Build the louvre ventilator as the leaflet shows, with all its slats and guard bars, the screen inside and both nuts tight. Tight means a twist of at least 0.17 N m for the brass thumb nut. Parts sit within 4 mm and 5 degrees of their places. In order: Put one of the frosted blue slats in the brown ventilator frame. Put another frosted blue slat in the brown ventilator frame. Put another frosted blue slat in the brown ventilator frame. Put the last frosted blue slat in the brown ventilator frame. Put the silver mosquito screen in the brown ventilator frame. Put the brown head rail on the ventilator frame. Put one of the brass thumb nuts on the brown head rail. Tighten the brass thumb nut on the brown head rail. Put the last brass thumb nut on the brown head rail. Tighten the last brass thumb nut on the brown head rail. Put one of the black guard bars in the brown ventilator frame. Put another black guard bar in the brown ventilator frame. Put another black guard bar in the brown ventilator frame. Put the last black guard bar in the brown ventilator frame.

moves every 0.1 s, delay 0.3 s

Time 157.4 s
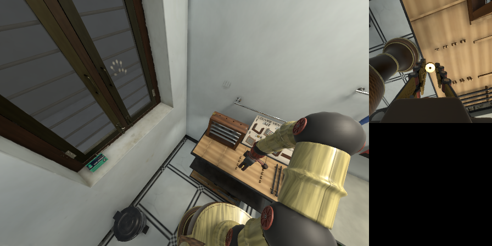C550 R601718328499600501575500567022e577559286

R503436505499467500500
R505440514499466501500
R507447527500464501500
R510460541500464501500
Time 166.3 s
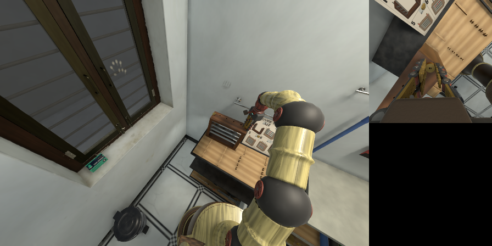C550 R615687390499600500498500400022e578568304

R500497499500561500500
R500497499500561500500
R500497498500561500500
R500497498500557500500
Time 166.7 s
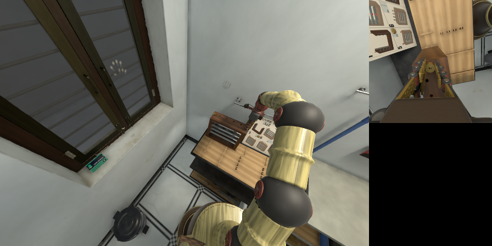C550 R616687390499600500422499438022e578568304

R500497498500536500500
R500497498500514500500
hold
hold
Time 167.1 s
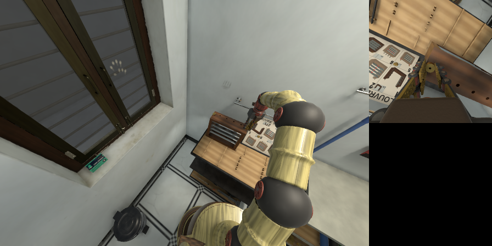C550 R615687390499600501401499516022e578567303

R500498498
hold
hold
hold
R500498498500500500515
R500498498500500500509
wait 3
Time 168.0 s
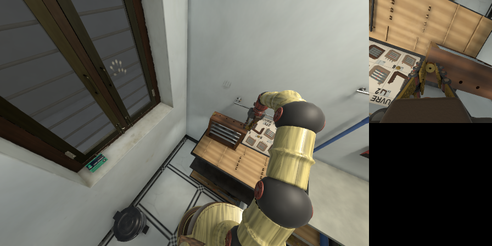C550 R615687390499600501402499521022e578567303

hold
R499499499500498500500
R499498499500481500500
R499498499500459500500
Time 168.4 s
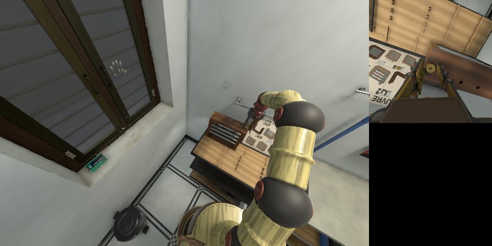C550 R616687390499600501402499521031e578567304

R500497499500446500500
R500498498500443500500
R500498498501443500500
R499499498501443500500
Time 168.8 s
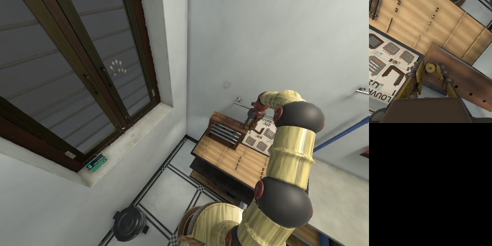C550 R615687390499600501400499493031e578567304

R499498499500443500500
R499498499500443499500
R500498499501443499500
R500498498500443500500
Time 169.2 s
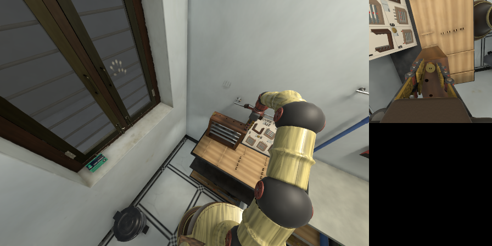C550 R615687390499600501438500421031e578567304

R500498498500443500500
R500499499500442500500
R499499499501442500500
R499498499501443499500
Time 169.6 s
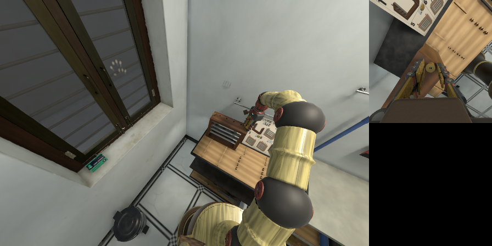C550 R616686390499600501516501401031e578567304

R500498498501443499500
R500498498500443499500
R500498498500443500500
R499498499500443500500
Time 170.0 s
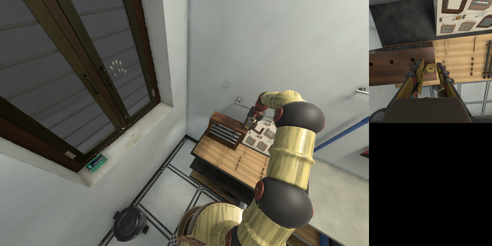C550 R615687390499600501584502446031e578567304

R499499499500443500500
R499499499501443499500
R500498499501443499500
R500497499500443499500
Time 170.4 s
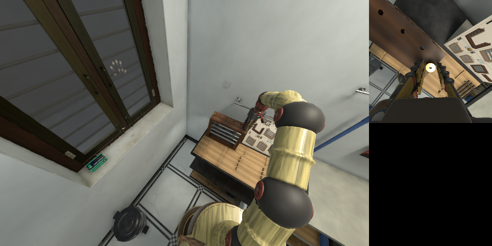C550 R616686390499600501597501526031e578568304

R500498499500442500500
R499499499500442500500
R499498498501443500500
R499498498501443500500
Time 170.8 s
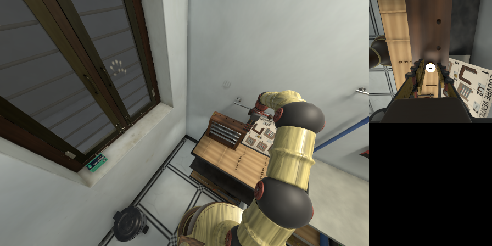C550 R616686390499600500546500589031e578568304

R500498498501443500500
R500498499500444499487
R500498499500462499500
R499498499500484500500
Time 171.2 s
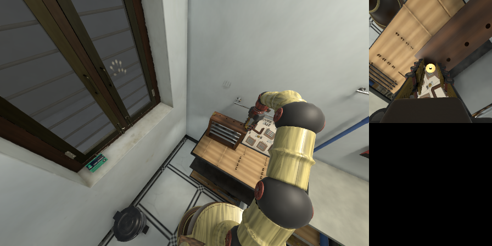C550 R615686390499600501465499594031e578567304

hold
hold
hold
hold
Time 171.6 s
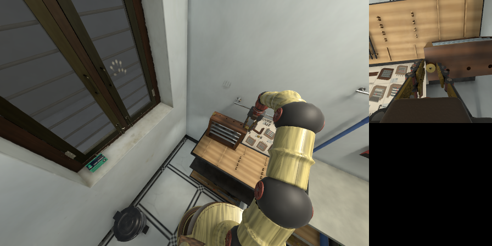C550 R616686390499600500421499561031e578568304

hold
hold
hold
R500498498500501500495
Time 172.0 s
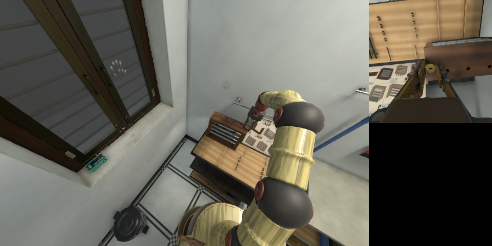C550 R615686390499600500421499561023e578568304

R500499498500520500500
R500499498500544500500
R500499498500558500500
R500499498500561500500
R500499498500562501500
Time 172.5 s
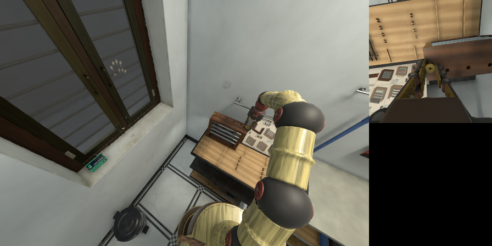C550 R615686390499600500428499569022e578568304

R500499498500562501500
R500499498499562501500
R500499498499561500500
R500499497499561500500
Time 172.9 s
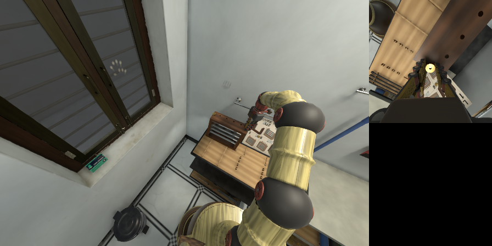C550 R616686390499600501506499600022e578567303

R499499497499562501500
R499499497500562501500
R499498497500562501500
R499498497499562501500
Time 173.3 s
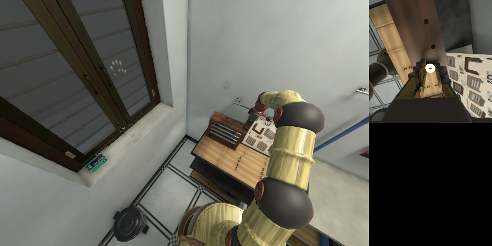C550 R616686390500600501581500558022e578567303

R499499498499561501500
R499499498499561501500
R499498498500562501500
R499498498500562501500
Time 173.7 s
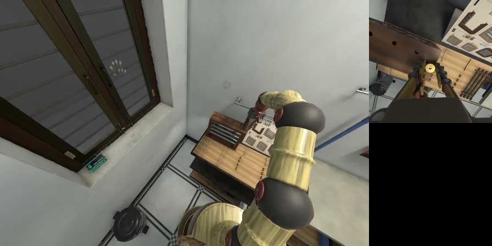C550 R616686390499600501596501472023e578567303

R499498498500562500500
R499498499500562500500
R499498499500561501500
R499498499500561501500
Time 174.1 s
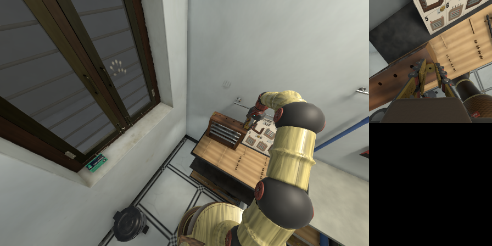C550 R616687389499600501538501408022e578567303

R499498499500562501500
R499498499500562500500
R499498499499562500500
R500498499499562500500
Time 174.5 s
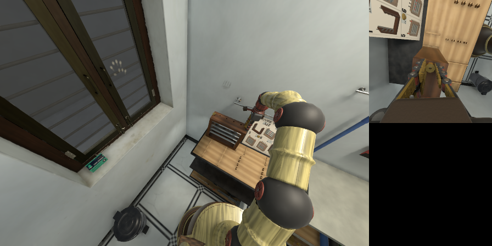C550 R616687390499600501452500412022e578568304

R500498499500560501500
R500498499501541500500
R500498499500518500500
hold
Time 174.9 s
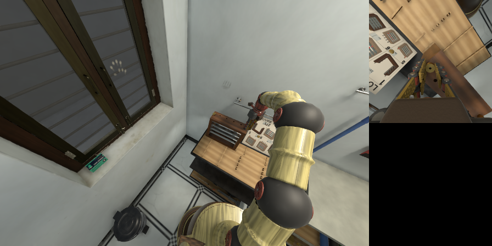C550 R615687390499600500401499483022e578568304

hold
R500498498500500500514
R500498498500500500508
hold
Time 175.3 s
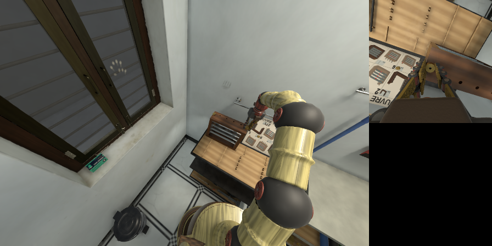C550 R615687390499600500402499521022e578568304

hold
hold
hold
R499499499501498500500
R499499500501480500500
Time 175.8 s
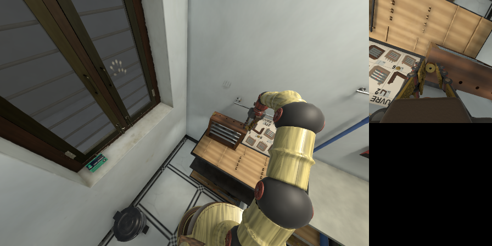C550 R616686389499600500402499521029e578568304

R499499499500456500500
R500498499500442499500
R500498499501439499500
R499498498501438500500
